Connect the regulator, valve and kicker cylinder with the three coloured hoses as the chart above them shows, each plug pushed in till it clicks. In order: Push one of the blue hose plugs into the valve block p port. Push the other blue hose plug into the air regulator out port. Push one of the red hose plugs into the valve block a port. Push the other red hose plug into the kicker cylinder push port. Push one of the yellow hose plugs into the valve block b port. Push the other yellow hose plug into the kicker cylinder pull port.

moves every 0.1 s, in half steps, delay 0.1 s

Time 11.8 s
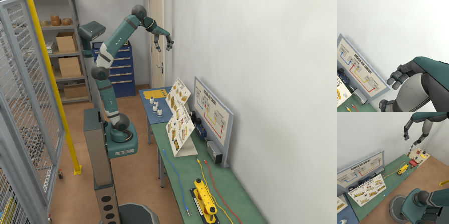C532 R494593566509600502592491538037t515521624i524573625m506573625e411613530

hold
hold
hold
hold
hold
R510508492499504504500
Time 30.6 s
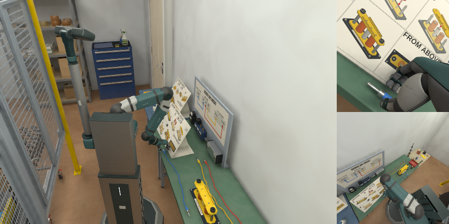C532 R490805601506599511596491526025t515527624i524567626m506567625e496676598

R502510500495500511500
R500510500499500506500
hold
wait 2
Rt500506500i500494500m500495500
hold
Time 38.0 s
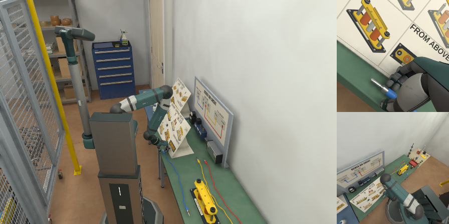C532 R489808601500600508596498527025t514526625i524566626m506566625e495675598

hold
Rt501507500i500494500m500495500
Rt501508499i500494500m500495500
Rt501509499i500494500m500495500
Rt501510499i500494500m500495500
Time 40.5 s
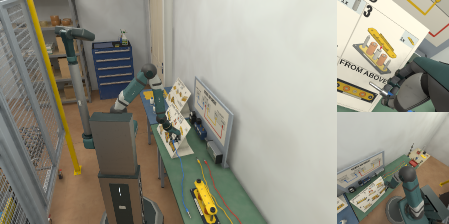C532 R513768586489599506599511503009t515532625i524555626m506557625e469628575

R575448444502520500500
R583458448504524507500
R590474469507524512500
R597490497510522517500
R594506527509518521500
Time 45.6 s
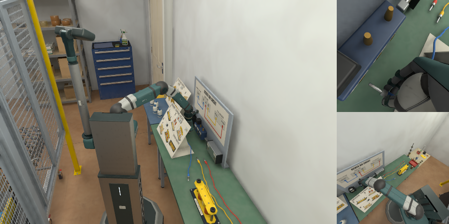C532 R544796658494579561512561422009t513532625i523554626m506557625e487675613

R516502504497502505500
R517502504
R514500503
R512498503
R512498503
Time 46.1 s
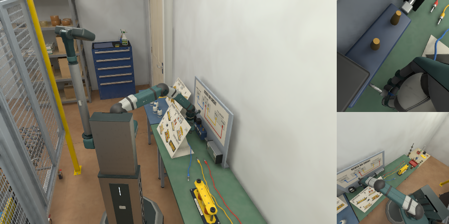C532 R548796659493580560510560421009t513532625i523554626m506557625e489679613

R510500502
R508500502
R504500501
hold
hold
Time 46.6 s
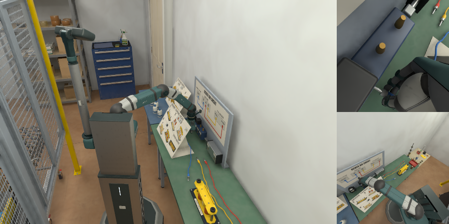C532 R550796659493580560510560421009t513532625i523554626m506557625e489681613

R506500501
R510500502
R512500503500502498500
R510500502503502495500
R510500502
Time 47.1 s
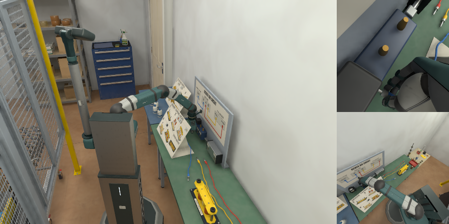C532 R551796659494579561510561421009t512532625i523554626m506557625e489682613

R512502503503500495500
R514502503t506525491m499488495
hold
hold
R511500505
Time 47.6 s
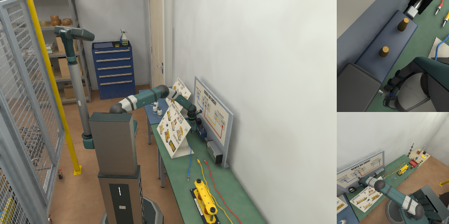C532 R552796660495579561511561422008t511532625i523554626m506557625e489682613

R509500504
R505498503500500500500t509525491
R501498502500500502500
R496496499497500503500
R492496498497500505500
hold
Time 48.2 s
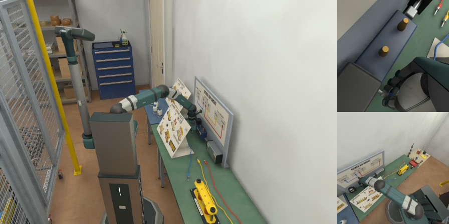C532 R551796659493580560510560421009t513532625i523554626m506557625e489681613

hold
hold
R502500499t508534485i497483492m499484491
R504500499500502498500t509536483i497482491m499483490
R506500501503502497500t509537483
R508498502m498483490
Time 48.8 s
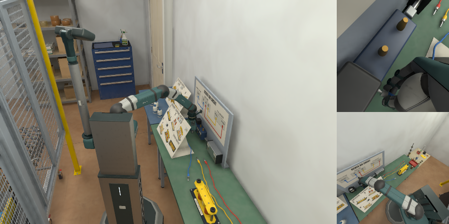C532 R551796659494580560510561421008t512532625i521554625m505556625e489681613

R506502501500500498500i500481491m501485492
R506502501t512538482i501480490m503487493
R508504502500502498500i500481491m504488494
R510502500i497484492m503487493
R512498501m499484491
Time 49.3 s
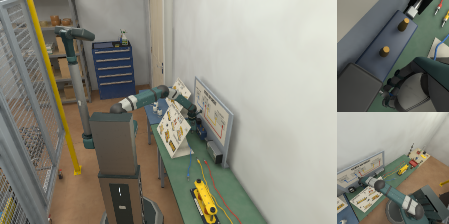C532 R552796659495579561510561421008t512532625i524553625m507556624e489682613

hold
R514498503
Rm503486493
hold
R505502503500500500500
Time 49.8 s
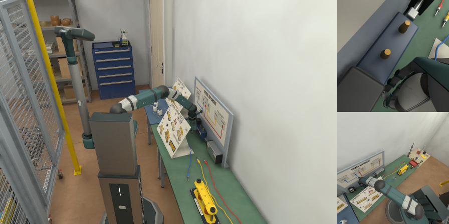C532 R553796660495579561510561422008t510532625i524552625m503556624e490683613

Rt513538482m501485492
hold
R504500501t509529489i497487495m499488494
R502500500t503510497i499496498m497495498
R498500500t499499500i500501500m497501500
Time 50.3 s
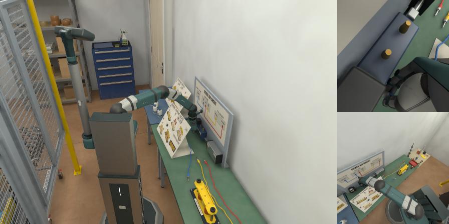C532 R553796660495579561510561422008t512532625i525553625m508556624e490682613

R484500500503492495500t500497500i500503500m499503500
R469498501507484489500t500496500i500505500m499506500
R469498501504488491500t502496499i501510499m499509500
R480498499t503499499i500510499m500506500
Rt503501500i499509500m501502501
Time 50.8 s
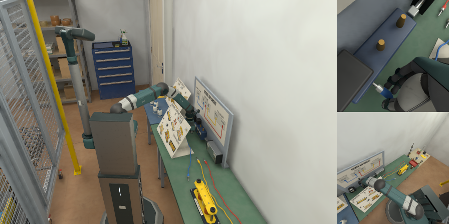C532 R548796660495577563519563425021t512526624i525561625m505564625e488676613

R498500500t502502501i499502501
Rt501502501
Rt501507500i500496500m500495500
Rt501507500i500495500m500494500
Rt501507500i500495500m500494500
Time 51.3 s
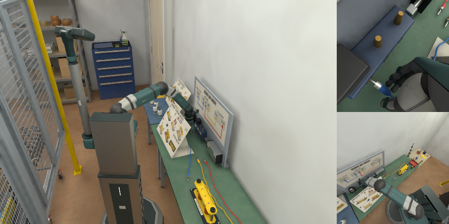C532 R547796660495577563519563425017t515531625i524564625m506562626e488675613

Rt500506500i500495500m500494500
Ri500495500m500494500
Rt500501499i499500500m500494500
Rm500493499
Rt500501499m500493499
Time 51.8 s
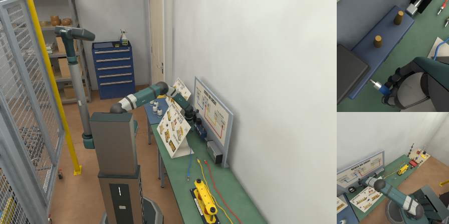C532 R547796659495577563519563424009t515534625i524561626m507555627e488675613

Rt502520494i499490497m499492495
Rt504533486i498484494m498487491
R502500500t503527490i498488496m498490493
R508500502t503527489i498488496m499487493
R512500503t505531486i497485495m499485492
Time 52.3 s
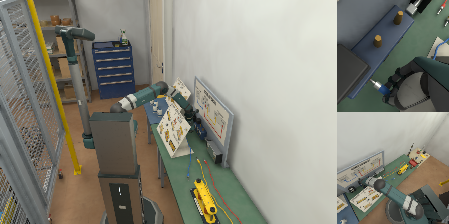C532 R547796659495578563519563424005t514536625i523559625m506554626e488676613

R516500502t505535483i497483493m498483490
R520500503t505539480i496481492m496482489
R521500505t506543476i496479490m495480487
R523498508t507544474i497478490m497479486
R525498508
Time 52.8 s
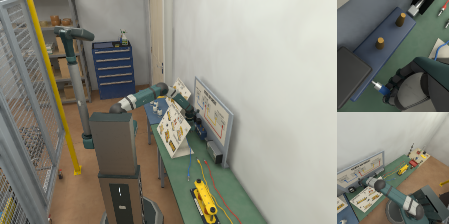C532 R548796659494578562519562424004t514537625i524558625m506553626e488678613

R528498511
R531500510
R533500508
R525502506
R527502507
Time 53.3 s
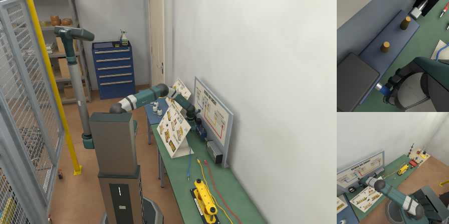C532 R551796660494578563519562424004t514537624i523559626m506553626e489680613

R528502505
R527502507
R527500509
R521500507
R509500504
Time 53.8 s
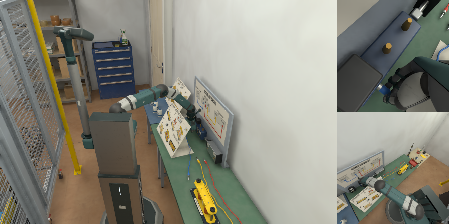C532 R551796660494578562519562424004t513537624i523559626m505553626e489680613

R501500502
R500500500
R500500500
hold
R500502502
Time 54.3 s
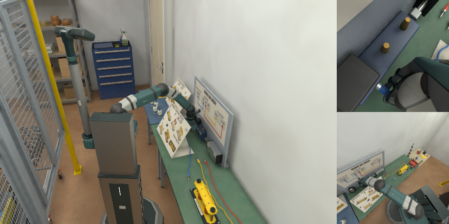C532 R551796660495578563519563424004t514537624i524559626m506553626e489678613

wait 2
Rt507542476
R498500500t505532485i497484493m499486491
Rt502509496i499498498m500502497
R499500498t501491500i500507500m500512500
R498494493t501489500i500508500m500513500
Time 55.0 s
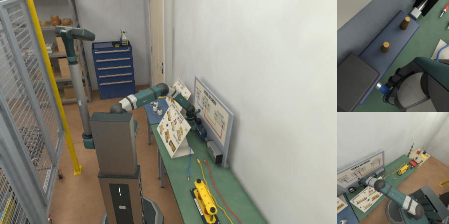C532 R551796660495577563519563425008t515536624i523561625m506558625e488678613

R498486485t501487500i500507500m500512500
R498476481t500493500i500503500m500505500
R499470477t500498500m500501500
R503464464498498501500t500501500m500499500
R507456446497496503500
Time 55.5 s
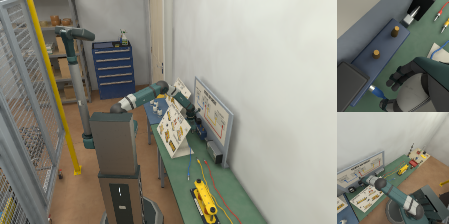C532 R550789655495578563520562424027t515526624i523567625m507568625e488671610

R510452424497494505500m500499500
R512450408497492505500
R515452399497488503500
R515458397498486500500
R516464395499482498500
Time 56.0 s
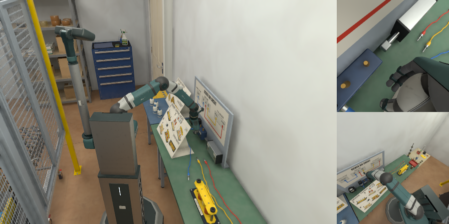C532 R554777631488579560525561424026t515526624i523567625m506567625e489658597

R514468394499480494500
R510472391498480489500
R505478388499480485500
R499486388498478481500
R490492388496478476500
